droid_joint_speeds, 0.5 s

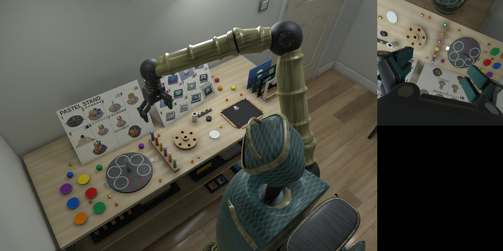R joints 151 11 47 101 -30 -69 52, 634 59 332, 0 0 -100, 0 100 0, 112. Torso joints 541. Base. Camera -133 490 1257, 51 -41 -76, -62 -79 0

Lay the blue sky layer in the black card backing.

[0.03, -0.01, -0.05, 0.03, -0.02, 0.03, 0.04, 0.36, 0.000, 0.000, 0.000, 0.000]
